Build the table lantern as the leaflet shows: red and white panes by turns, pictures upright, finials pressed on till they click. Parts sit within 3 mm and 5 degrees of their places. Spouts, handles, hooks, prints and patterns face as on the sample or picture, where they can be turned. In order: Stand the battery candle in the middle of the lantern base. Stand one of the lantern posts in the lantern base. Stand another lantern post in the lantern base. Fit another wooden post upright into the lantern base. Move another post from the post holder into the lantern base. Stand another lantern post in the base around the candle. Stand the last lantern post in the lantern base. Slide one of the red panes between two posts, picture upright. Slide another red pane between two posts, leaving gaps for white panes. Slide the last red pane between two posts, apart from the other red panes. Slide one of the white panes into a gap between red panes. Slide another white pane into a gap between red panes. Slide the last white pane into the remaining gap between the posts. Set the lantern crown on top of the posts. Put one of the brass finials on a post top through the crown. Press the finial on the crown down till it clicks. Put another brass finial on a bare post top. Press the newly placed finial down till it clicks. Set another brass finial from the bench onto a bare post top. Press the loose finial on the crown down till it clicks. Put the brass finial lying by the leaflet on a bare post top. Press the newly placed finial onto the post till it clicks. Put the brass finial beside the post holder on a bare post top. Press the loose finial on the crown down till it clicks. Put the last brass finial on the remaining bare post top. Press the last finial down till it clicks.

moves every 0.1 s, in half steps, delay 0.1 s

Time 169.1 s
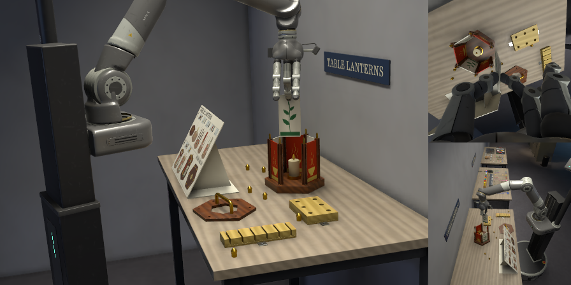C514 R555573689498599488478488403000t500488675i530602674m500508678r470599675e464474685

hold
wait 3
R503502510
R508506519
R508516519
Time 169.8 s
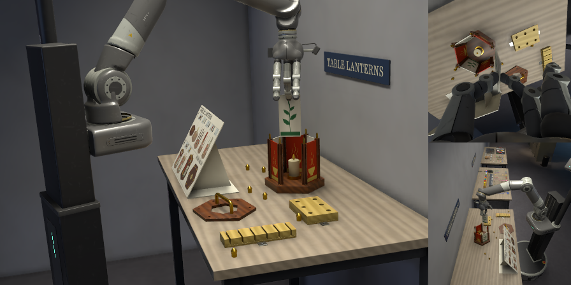C514 R556573691498599488478488403000t500488675i530602674m500508678r470599675e465475686

R506526513
R502526506
R501522502
R500518500
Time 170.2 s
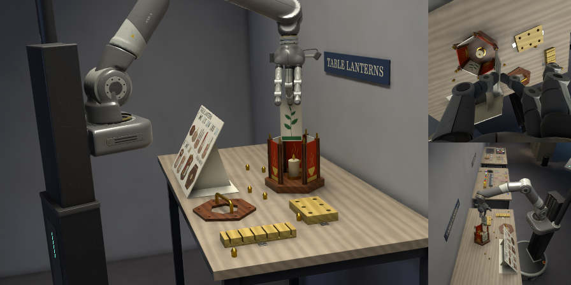C514 R557579693497599488478488403000t500488675i530602674m500508678r470599675e467477687

R502514499
R499514498
R499514498
R500508500
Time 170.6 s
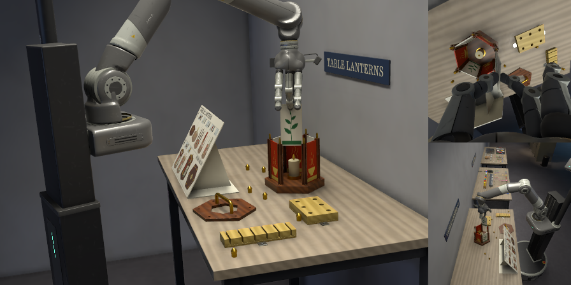C514 R557582693498599488478488403000t500488675i530602674m500508678r470599675e468478688

hold
R500500500
hold
R500502500
R499510498
R499522498
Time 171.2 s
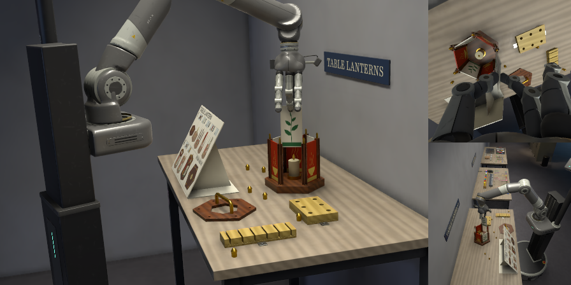C514 R557583693498599488478488403000t500488675i530602674m500508678r470599675e468478688

R499542498502502499500
R500562497
R500572497502500499500
R500576500
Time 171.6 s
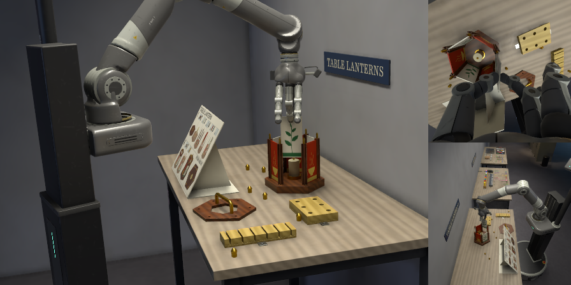C514 R557596692498599489477489403000t500488675i530602674m500508678r470599675e472481689

R500578500
R499574498
R500558500
R500540500
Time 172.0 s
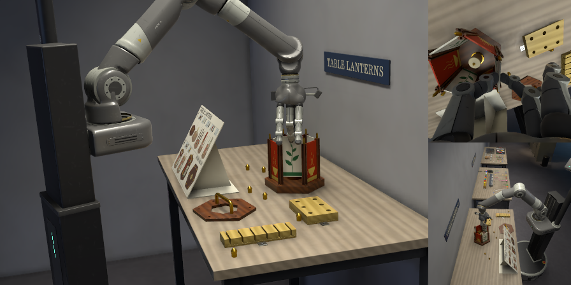C514 R557611692498599489477489403000t500488675i530602674m500508678r470599675e477487692

R499526498
R499516498
R500508500
hold
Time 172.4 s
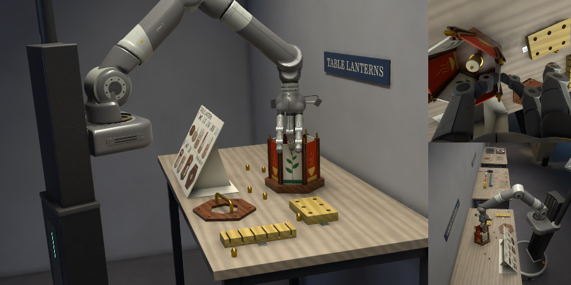C514 R557616692498599489477489403000t500488675i530602674m500508678r470599675e479489692

hold
Rt500508497i500505497m500488495
Rt500503499i500502499m500496499
Rt500499500i500499500m500501500
Rt500498500i500499501m500502500
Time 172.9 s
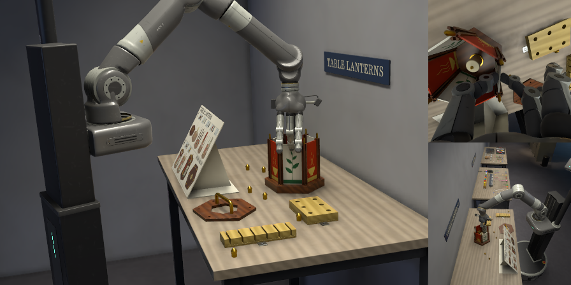C514 R557615692498599489477489403000t500487675i530603673m500509678r470599675e479489692

Rt500496500m500503500
Rt500495500i500498502m500504500
Rt500487500i500511493m500513500r500512493
Rm500513500r500515491
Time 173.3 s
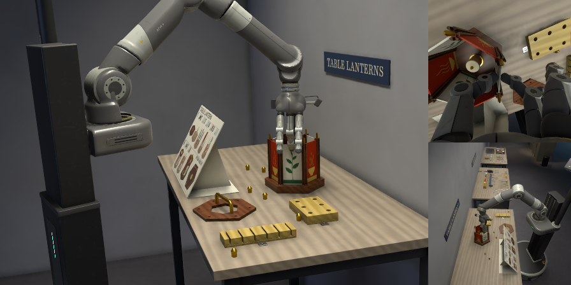C514 R557616692498599489477489403007t500483675i530602674m500513678r470600675e479489692

Ri500516488r500514491
Ri500509493r500509493
Ri500508493r500506495
Rt500499501i500508493r500505496
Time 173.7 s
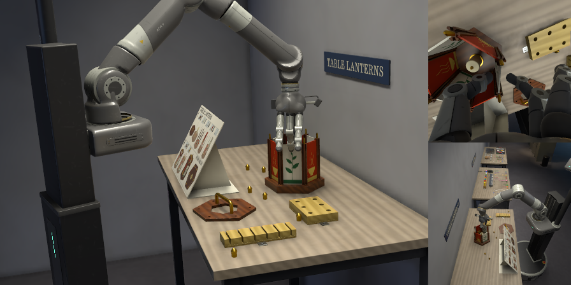C514 R557616692498599489477489403028t500473675i530617663m500525678r470615665e479489692

R500498500r500506495
R500488500
R499474498r500505496
R497452497500498500500r500505496
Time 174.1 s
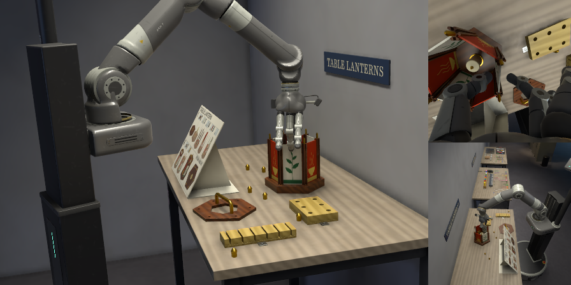C514 R557614692498599489477489403030t500472676i530624657m500525678r470618663e477488692

R498436491500496500500r500505496
R498444476501488502500r500503497
R496464461501478502500
R496486446501472502500
